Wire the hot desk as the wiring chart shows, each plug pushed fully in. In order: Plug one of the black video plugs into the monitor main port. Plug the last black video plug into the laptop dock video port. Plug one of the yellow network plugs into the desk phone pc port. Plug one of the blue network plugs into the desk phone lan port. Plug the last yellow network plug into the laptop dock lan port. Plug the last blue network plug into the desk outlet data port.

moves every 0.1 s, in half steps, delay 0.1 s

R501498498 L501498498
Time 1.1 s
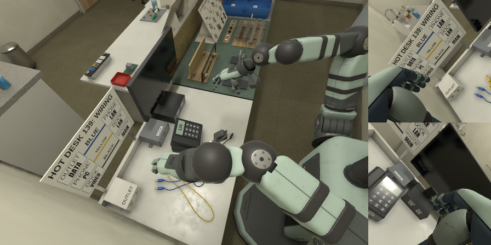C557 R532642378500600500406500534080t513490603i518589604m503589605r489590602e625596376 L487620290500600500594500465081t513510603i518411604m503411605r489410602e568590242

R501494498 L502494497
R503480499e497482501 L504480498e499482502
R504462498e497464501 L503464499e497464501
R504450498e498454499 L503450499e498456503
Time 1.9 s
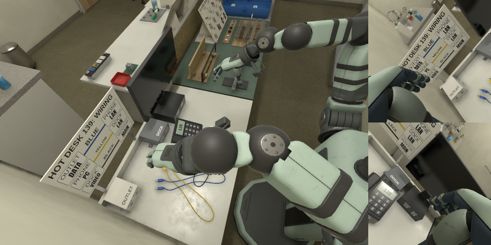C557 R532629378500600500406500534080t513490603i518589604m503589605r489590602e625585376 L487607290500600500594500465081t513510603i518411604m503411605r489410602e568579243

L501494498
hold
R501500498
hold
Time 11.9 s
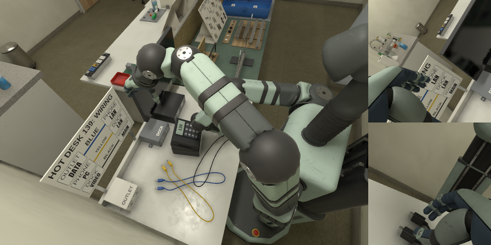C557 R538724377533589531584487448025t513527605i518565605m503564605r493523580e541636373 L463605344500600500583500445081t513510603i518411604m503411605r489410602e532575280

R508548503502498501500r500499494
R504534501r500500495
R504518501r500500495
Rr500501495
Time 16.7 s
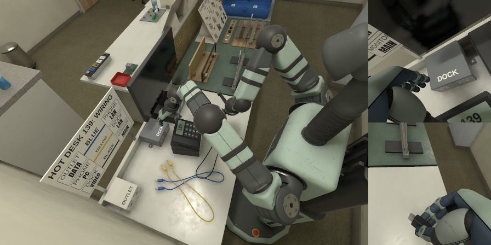C557 R537697389452585522581534547005t512530604i518548603m503548604r492528556e565595385 L468689377524597507596475511081t513510603i518411604m503411605r489410602e512607318

R501498498500500500500 L509582511504476493500
L509558501503482495500
L507530497
hold
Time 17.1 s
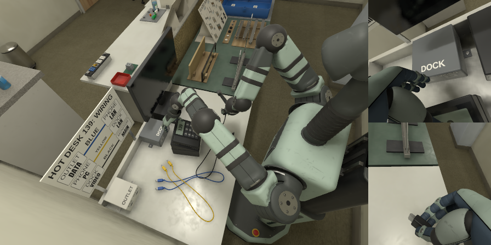C557 R537697389451585522581534547005t511530604i518548603m503548604r492528556e566594386 L470704380527595513592471525081t513510603i518411604m503411605r489410602e510620325

hold
hold
hold
hold
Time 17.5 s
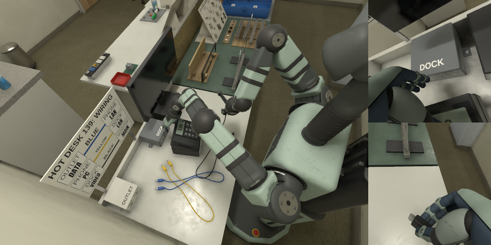C557 R537697389451585522581534547005t511530604i518548603m503548604r492528556e566594386 L470705380527595514592471526081t513510603i518411604m503411605r489410602e509621325

L502498497
R499500497 L503496495
hold
hold
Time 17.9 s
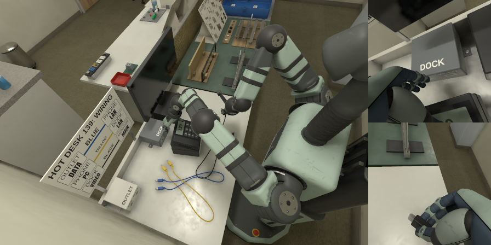C557 R537697389451585522581534547005t511530604i518548603m503548604r492528556e565594385 L470705380526595514592471525081t513510603i518411604m503411605r489410602e509620325

hold
hold
hold
hold
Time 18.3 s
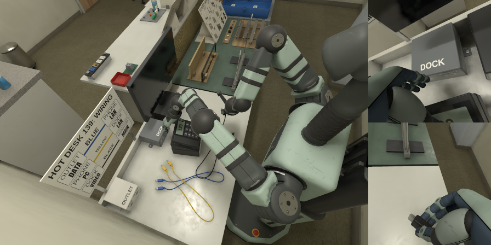C557 R537697389452585522581534547005t511530604i518548603m503548604r492528556e565595385 L470705380527595514592471525081t513510603i518411604m503411605r489410602e509620325

hold
Le494512501
hold
Le488520499
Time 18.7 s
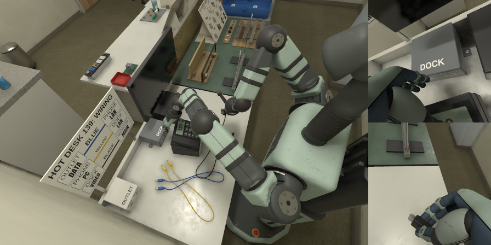C557 R537697389451585522581534547005t511530604i518548603m503548604r492528556e565595385 L470705380527595514592471525081t513510603i518411604m503411605r489410602e509621325

L506506499
L511520495501498498500
L519520493
L524512492
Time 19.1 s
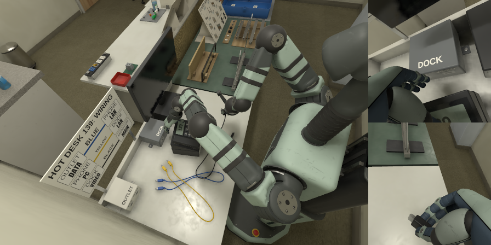C557 R537697389451585522581534547005t511530604i518548603m503548604r492528556e565595385 L472708380527595514592470526081t513510603i518411604m503411605r489410602e507624324

L532502492
L536498493
L539498492
L542498492
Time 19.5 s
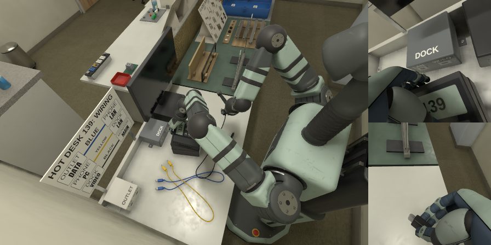C557 R537697389452585522581534547005t511530604i518548603m503548604r492528556e565595385 L478709378527595514592470526081t513510603i518411604m503411605r490408601e506622323

L544500491
L550500490r498508503
L554502491m499505501r498510504
L558504493r497512504
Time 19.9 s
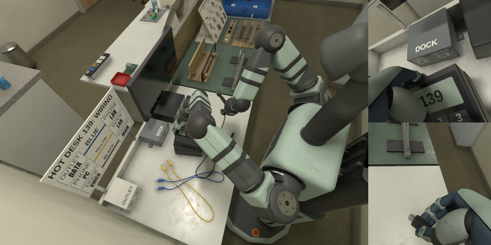C557 R537697389452585522581534547005t511530604i518548603m503548604r492528556e565594385 L484708377525596515592472526081t513510603i518409604m504406604r492402599e506619322

L559506494m499507502r497513505
L558508493i499502501m498508502r497515505
L558508493m498509502r497516505
L559508491i499503501m498510502r496517505
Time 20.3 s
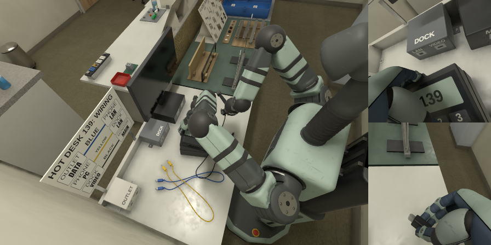C557 R537697389452585522581534547005t511530604i518548603m503548604r492528556e565594385 L491707376525596514593472525081t513511603i518410604m504406604r492402599e507617322

L549508495m498510502r496518506
L534508496m498511502r496519506
Lr497521505
Li501499500m499509501
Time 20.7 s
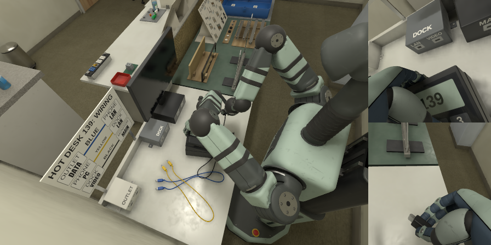C557 R537697389452585522581534547005t511530604i518548603m503548604r492528556e565594385 L498708375525596514593472525081t513510603i517412605m503409605r490406601e509616322

Lm500503501r498516503
Lm501496500r499512502
Lm501494499r499511502
R504498498 Lm501495499r499509502
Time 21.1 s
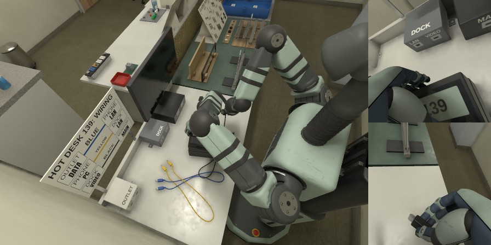C557 R537697389452585522581534547005t511530604i518548603m503548604r492528556e566594385 L499709375526595514592471525081t513510603i518411604m503414606r488415603e508616322

R503490485497498501500 L500492500500498500500r499508501
R499480466492496502500 L484478502499498502500r500508501
R493468442486494503500 L476454489499498504500r500506501
R490458426482492505500 L475430466497498508500r501500500
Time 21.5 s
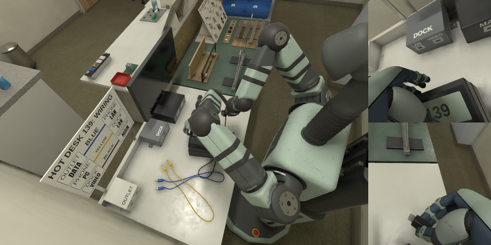C557 R537694384451585518580536547005t511530604i518548603m503548604r492528556e567593385 L497706375526596514592472526081t513510603i518411604m503411606r488421604e509615322

R486452418478488507500 L473426443498498511500r501491498e503438453
R484452417479486510500 L473438426496498509500r501490498
R480454419478482514500 L472452413497500508500r501492498
R475458426478478519500 L469462407497500508500
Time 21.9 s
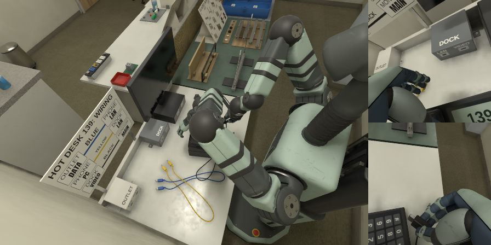C557 R534685369446584503575546548005t511530604i518548603m503548604r492528556e573587384 L491693364519597513594478527081t513511603i518411604m503411606r489414603e508603312

R469464435480478523500 L468470404497500508500
R466470446480478523500 L468476404498500506500
R460474456480476523500 L471482403498500506500e497468423
R450478464480478523500 L471484403497498505500e503472425
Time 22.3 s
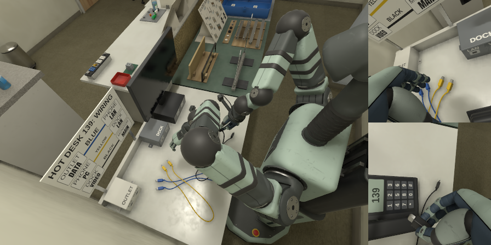C557 R526677352434572478556566550005t511530604i518548602m503548604r492528556e578585386 L483686341514598511595484527081t513511603i518411604m503411606r489410602e504596294

R436484474480480523500 L470484405496498507500
R420490482479480520500 L470488402497500508500
R409496489482482517500 L470490402497500508500
R406500497484486513500 L470490402496498509500
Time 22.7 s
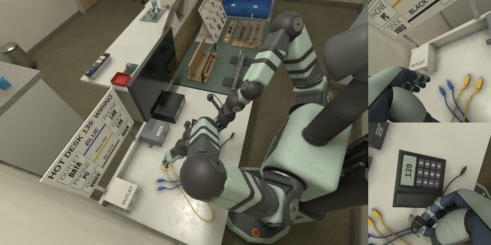C557 R513673346430559460539579546005t510530604i518548602m503548604r492528556e577589392 L477683323509599510595489528081t513511603i518411604m503411606r489410602e504591276

R407506505488490511500 L476490418497498512500
R406510514489494509500 L487492441497500512500
R408514522491500510500 L495494468496500509500
R412518530492506512500 L500496490
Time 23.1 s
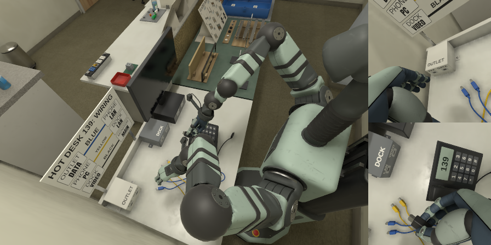C557 R489674346429547448529587540005t510530604i518548602m503548604r492528556e568597394 L472681304501600508596497529081t513511603i518411604m503411606r489410602e505591261

R420524540494512513500
R430532549494520515500
R446540562496522517500
R463544572496518517500
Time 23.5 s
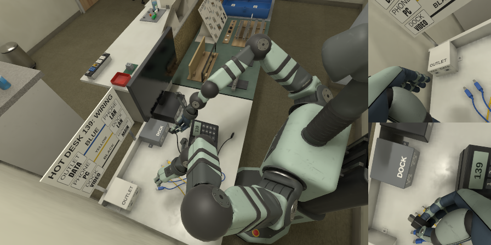C557 R471680356419537454524592533005t510530604i518548602m503548604r492528556e560607394 L471681304499600507596499529081t513511603i518411604m503411606r489410602e506591261

R482546580497506515500
R499548587497494512500
R511550587496480509500
R519548583496470507500
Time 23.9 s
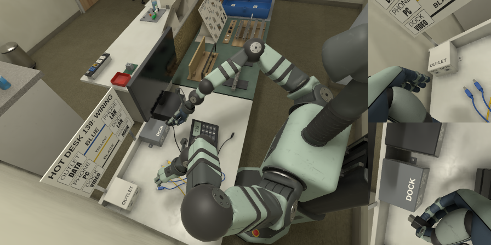C557 R467691373416528454515594530005t510530604i518548602m503548604r492528556e560616404 L471681304499600507596499529081t513511603i518411604m503411606r489410602e506591261

R525546577495464504500
R529544575496462502500
R533544573494464501500
R538548572493468500500
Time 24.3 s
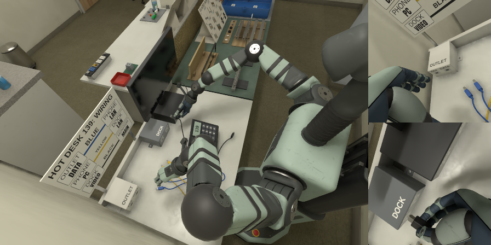C557 R472701389430524433505596529005t510530604i518547602m503548604r492528556e566626415 L471681304499600507596499529081t513511603i518411604m503411606r489410602e506591261

R545554566490484500500
R550556555487506501500
R546550539486522500500
R538540523488532499500
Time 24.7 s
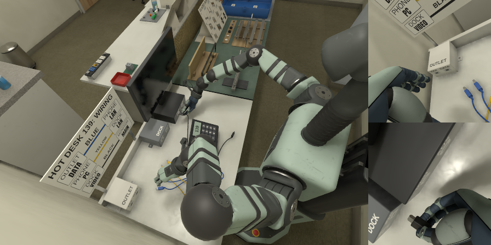C557 R481712403434518427503598521005t510530604i518547602m503548604r492528556e572636422 L471681304499600507596499529081t513511603i518411604m503411606r489410602e506591261

R529530510490536500500
R525526505492536502500
R522524503493532503500 L501500498
R516516501493524503500
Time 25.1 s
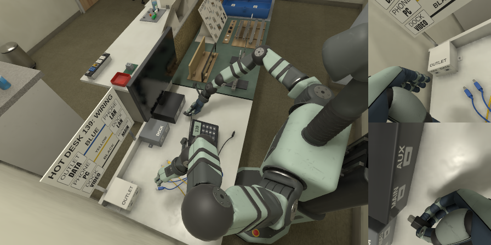C557 R487719406417513445507599513005t510530604i518547602m503548604r492528556e580641427 L471681304499600507596499529081t513511603i518411604m503411606r489410602e506591261

R510508500496514502500
R504502501500506500500
R501498498
R501498498500500500500
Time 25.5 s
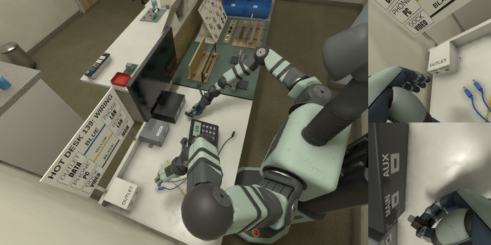C557 R488721407412511453507599510005t510530604i518547602m503548604r492528556e583643428 L471681304499600507596499529081t513511603i518411604m503411606r489410602e506591261

hold
hold
R496504502496492502500
R487512508489482502500
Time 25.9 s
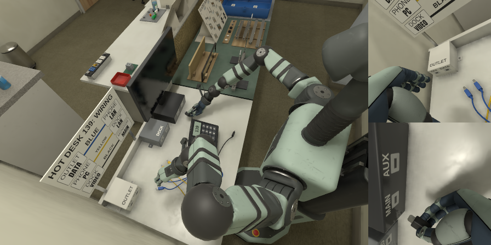C557 R488721407413511452507599510005t510530604i518547602m503548604r492528556e583643428 L471681304499600507596499529081t513511603i518411604m503411606r489410602e506591261

R481518514485474504500
R482520517485472504500
R482520517485472504500
R478518514485472504500
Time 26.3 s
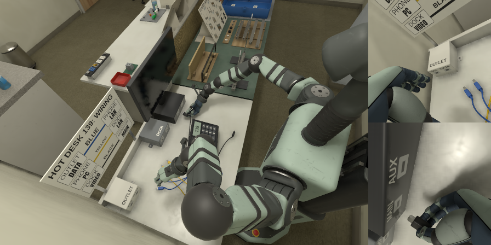C557 R484725409423503436503600500005t509530604i518547602m503548604r492528556e578652426 L471681304499600507596499529081t513511603i518411604m503411606r489410602e506591261

R478516514487476505500
R481510511491484503500
R486504507494492501500
R489502505t506522491
